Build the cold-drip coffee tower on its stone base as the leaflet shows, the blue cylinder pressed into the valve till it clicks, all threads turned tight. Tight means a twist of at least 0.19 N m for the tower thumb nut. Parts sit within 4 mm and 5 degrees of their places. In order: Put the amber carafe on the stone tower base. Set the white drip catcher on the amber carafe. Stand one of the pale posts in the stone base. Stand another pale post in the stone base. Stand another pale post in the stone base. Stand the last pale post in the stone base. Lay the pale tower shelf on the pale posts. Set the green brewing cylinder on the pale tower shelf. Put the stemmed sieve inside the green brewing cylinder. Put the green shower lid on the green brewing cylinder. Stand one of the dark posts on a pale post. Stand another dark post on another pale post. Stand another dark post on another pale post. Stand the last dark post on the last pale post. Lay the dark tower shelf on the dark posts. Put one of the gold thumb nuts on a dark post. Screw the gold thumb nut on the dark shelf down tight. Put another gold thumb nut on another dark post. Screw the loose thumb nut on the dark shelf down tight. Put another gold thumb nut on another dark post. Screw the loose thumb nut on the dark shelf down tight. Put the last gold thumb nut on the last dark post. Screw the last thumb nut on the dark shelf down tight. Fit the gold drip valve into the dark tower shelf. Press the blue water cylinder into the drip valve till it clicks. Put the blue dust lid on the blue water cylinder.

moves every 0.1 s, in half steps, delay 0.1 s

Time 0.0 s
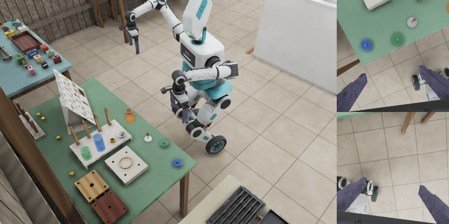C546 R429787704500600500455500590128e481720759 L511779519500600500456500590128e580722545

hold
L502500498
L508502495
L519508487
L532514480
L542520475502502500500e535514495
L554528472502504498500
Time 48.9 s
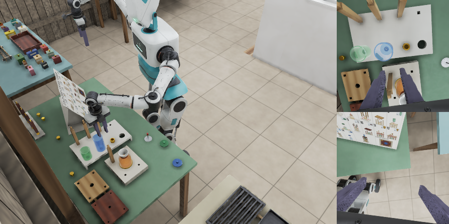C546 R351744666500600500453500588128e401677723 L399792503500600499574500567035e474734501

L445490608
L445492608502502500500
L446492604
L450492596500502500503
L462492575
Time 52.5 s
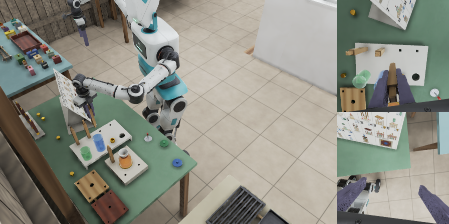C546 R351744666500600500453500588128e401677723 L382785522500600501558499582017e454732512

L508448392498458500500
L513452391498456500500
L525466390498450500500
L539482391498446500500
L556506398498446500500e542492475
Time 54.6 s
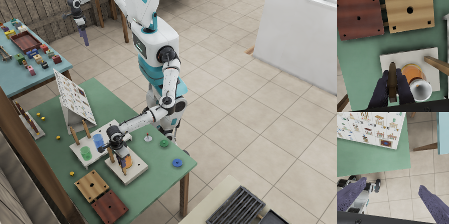C546 R351744666500600500453500588128e401677723 L432812457500600500432500573017e495740497

L500508498
L500514498
L500516500e500498500
L500510500
hold
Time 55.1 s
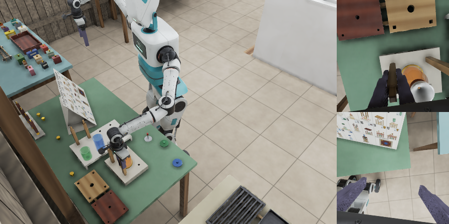C546 R351744666500600500453500588128e401677723 L432816456500600500432500573017e495740497

L500500500
L500500500498500500500
hold
hold
L500510500
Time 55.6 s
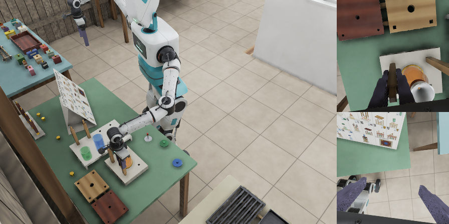C546 R351744666500600500453500588128e401677723 L432816456500600499432500573017e495740497

L500520500
L500524500
L498522500
L498512500
L500504500500500500515
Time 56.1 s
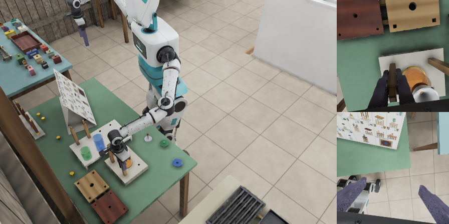C546 R351744666500600500453500588128e401677723 L432820456500600500432500573017e494742498

hold
hold
hold
L500496500
L500474500
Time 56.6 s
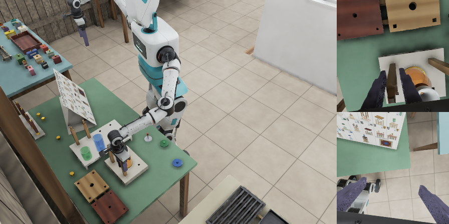C546 R351744666500600500453500588128e401677723 L432820456500600500432500573032e494742498

L498446500
L498424500
L500410500
L500404500
L496408504
